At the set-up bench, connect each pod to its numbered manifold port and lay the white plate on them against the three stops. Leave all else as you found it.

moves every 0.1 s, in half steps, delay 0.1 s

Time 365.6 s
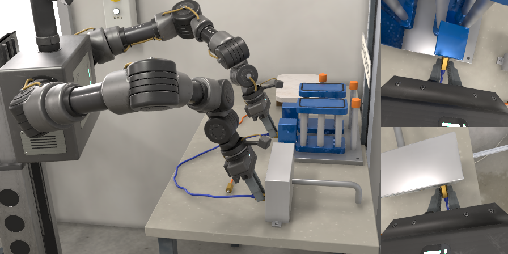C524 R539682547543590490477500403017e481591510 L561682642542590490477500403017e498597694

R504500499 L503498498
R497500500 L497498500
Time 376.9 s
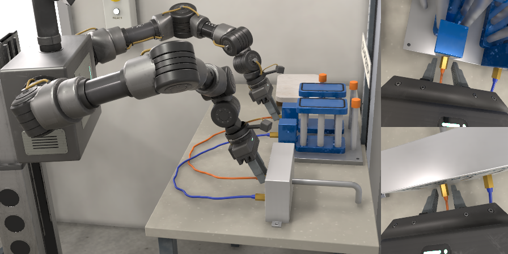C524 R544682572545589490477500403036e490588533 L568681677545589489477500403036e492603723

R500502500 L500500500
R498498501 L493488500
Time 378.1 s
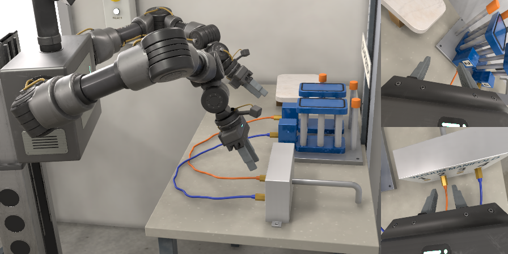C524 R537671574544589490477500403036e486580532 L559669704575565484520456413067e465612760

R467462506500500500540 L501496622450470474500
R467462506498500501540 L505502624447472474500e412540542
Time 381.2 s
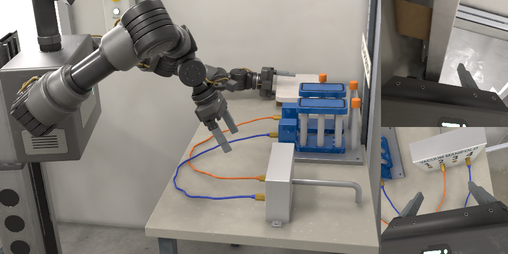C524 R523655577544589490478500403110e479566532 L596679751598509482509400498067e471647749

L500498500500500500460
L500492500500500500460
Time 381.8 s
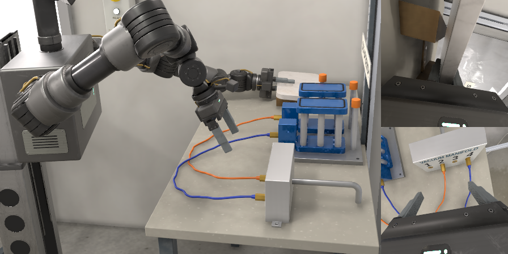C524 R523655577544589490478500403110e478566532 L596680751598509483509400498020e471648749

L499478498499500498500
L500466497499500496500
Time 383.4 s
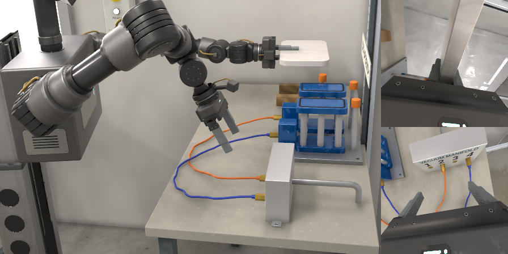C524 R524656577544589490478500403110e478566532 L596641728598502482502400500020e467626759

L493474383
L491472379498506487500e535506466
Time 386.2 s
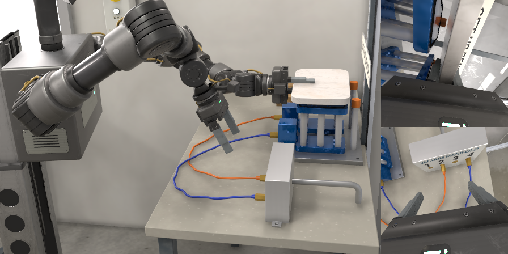C524 R524656577544589490478500403110e479566532 L594646651597500477500400500020e492634723

L505492511
L505484507
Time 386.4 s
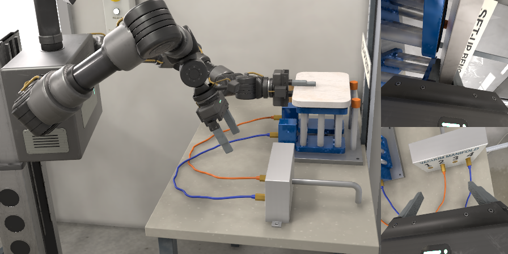C524 R524656577544589490478500403110e479566532 L595649652597500477500400500020e492635723

L505488507
L503492505
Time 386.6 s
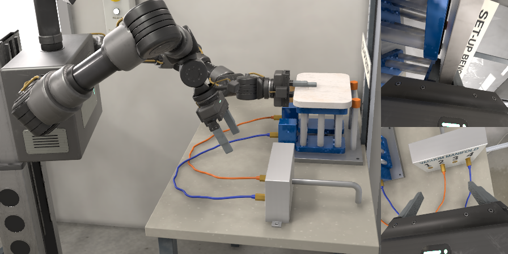C524 R523656577544589490478500403110e479566532 L595649653597500477500400500020e492636722

L505496507
L506498505
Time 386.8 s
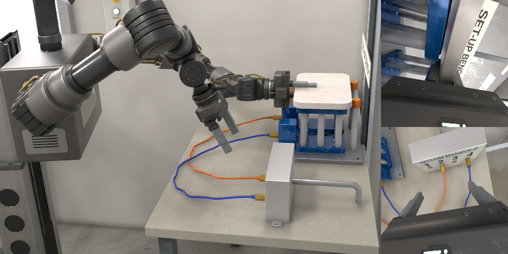C524 R523655577544589490478500403110e479566532 L595650652597499477499400499020e492636722

L506500505
hold
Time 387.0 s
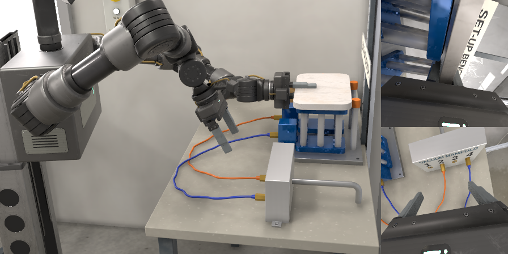C524 R523655577544589490478500403110e479566532 L595650652597499477499400499020e492637722

L506496505
hold
hold
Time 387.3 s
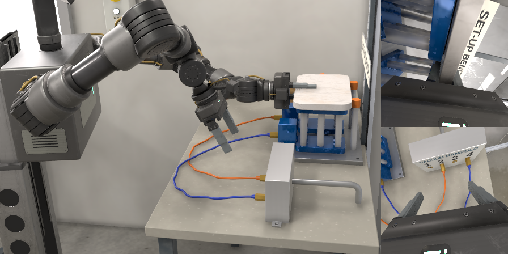C524 R523655577544589490478500403110e479566532 L595651652597499477499400500020e492637722

L505504507500500500530
hold
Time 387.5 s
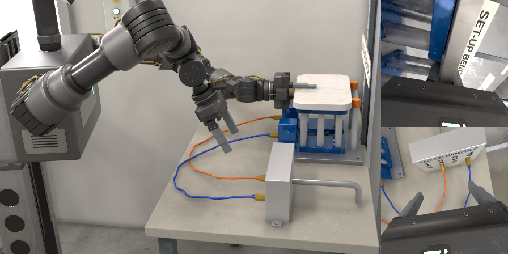C524 R523655577544589490478500403110e479566532 L595651652597499477499400500020e492637721

L503504508
hold
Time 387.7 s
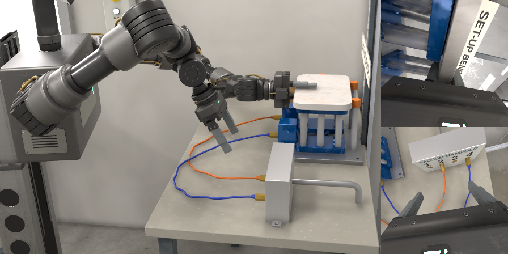C524 R523655577544589490478500403110e479566532 L596649653597499478499400500032e492637722

L497514500
hold
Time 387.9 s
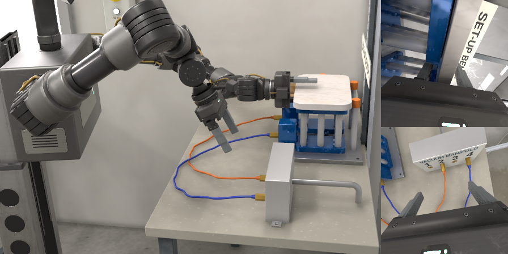C524 R523655577544589490478500403110e479566532 L596650654597499477499400501050e492637722

hold
L496504498
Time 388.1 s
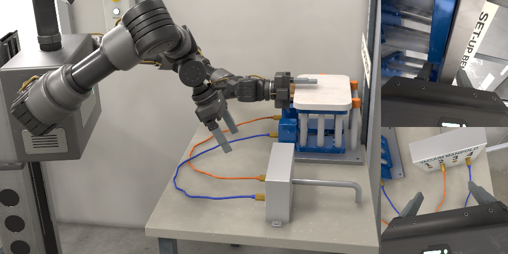C524 R523655577544589490478500403110e479566532 L596651653597499477499400500050e492637722

L486500500e499494508
L471496501501502502500e495490521
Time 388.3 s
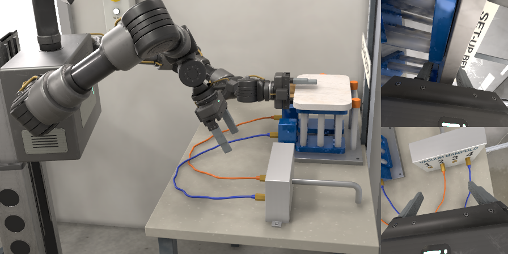C524 R523655577544589490478500403110e479566532 L595651653597499477499400500050e492638722

L446494504501504504500e482484544
L426494510502508506500
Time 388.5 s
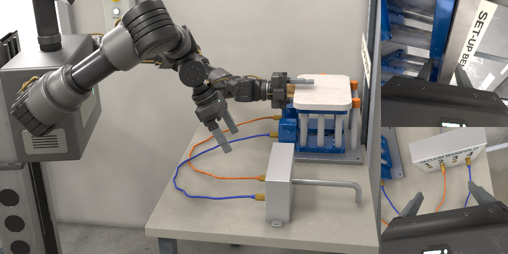C524 R523655577544589490478500403110e479566532 L592651653597500476500400500050e491637723

L414494517502512506500
L414490524503514508500
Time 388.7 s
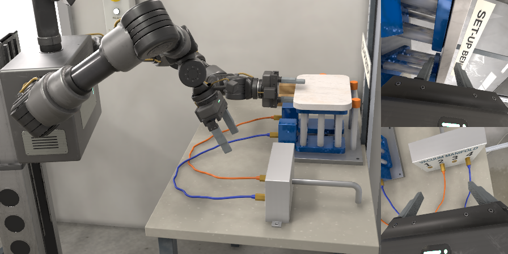C524 R523655577544589490478500403110e478566532 L584650655596502474502400499050e489635729

L424482541505520514500
L437468564507524520540e434432598
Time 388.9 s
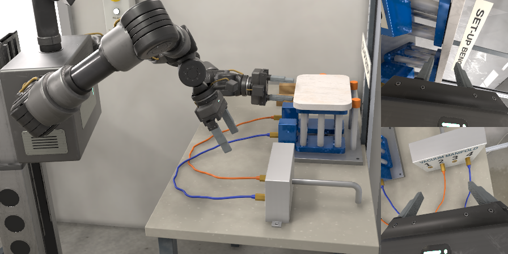C524 R523655577544589490478500403110e478566532 L576649657595505469505400498050e485634736

L449456580509528523540e422412601
Re500502500 L454452584512528524540e422410584
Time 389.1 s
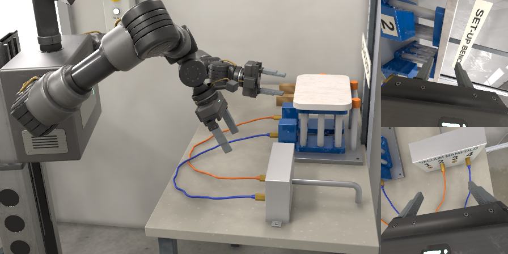C524 R523655577544589490478500403110e479566532 L570646664591512461511401495060e479628746

L457450584513528525540
L464450577513524525529
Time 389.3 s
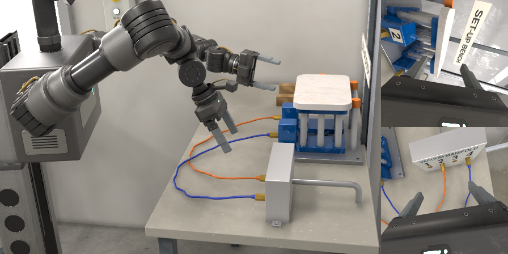C524 R523655577544589490478500403110e479566532 L566641673586521454518402489089e471620755

L473462558509518520500
L483472539508512514500
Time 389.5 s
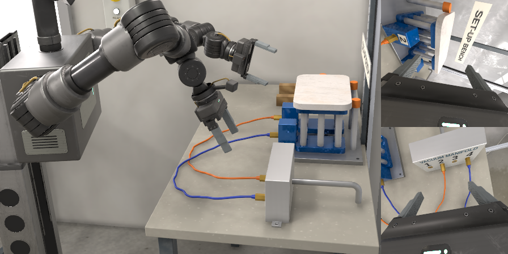C524 R523655577544589490478500403110e479566532 L563636680580529448524404484110e465613761

L491488519
hold
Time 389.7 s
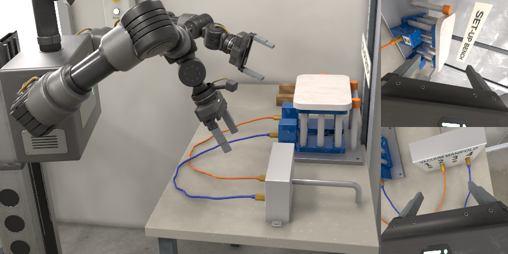C524 R523655577544589490478500403110e479566532 L561634683577533446527406481110e461610763

L500500500
hold
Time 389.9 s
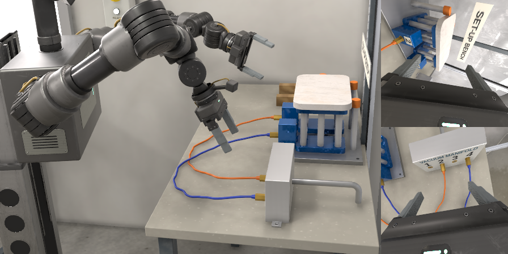C524 R523655577544589490478500403110e479566532 L561634683577534446528406481110e461609763

hold
hold
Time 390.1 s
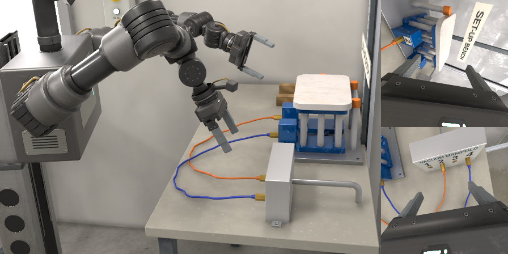C524 R523655577544589490478500403110e479566532 L561634683577534446528406481110e461609763

hold
hold
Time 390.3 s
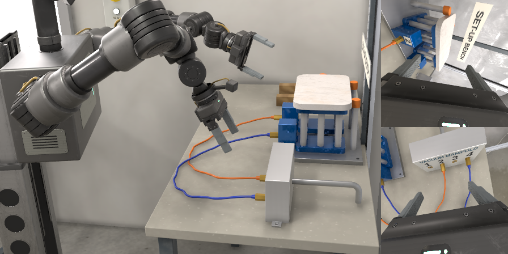C524 R523655577544589490478500403110e479566532 L561634683577534446528406481110e461609763

hold
hold
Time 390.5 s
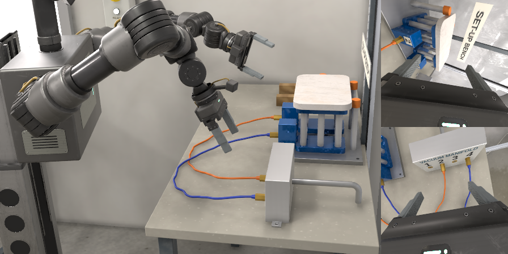C524 R523655577544589490478500403110e479566532 L561634683577534446528406481110e461609763

done
